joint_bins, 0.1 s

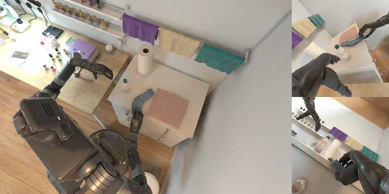R joints 9 41 -64 104 -107 -39 134, 386 -53 315, 74 46 -49, 41 26 87, 25, tips 15 29 124, 21 69 125, 4 70 125, -13 67 122, -28 68 109. L joints 7 38 13 120 73 -86 -31, 390 279 431, 11 -14 -98, -63 75 -18, 96, tips 15 12 123, 21 -106 124, 4 -106 125, -13 -107 122, -28 -104 102. Torso joints 296. Base. Camera 148 -302 1397, 33 25 -91, 69 -73 5

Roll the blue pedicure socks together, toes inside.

128 129 129 130 129 129 127 54 128 128 128 128 126 128 128 128 128 128 128 128 128 128 128 128 128 128 128 128 128 128 255 128 128 128 128 128 128 128 128 128 128 128 128 128 128 128 128 128 128 128
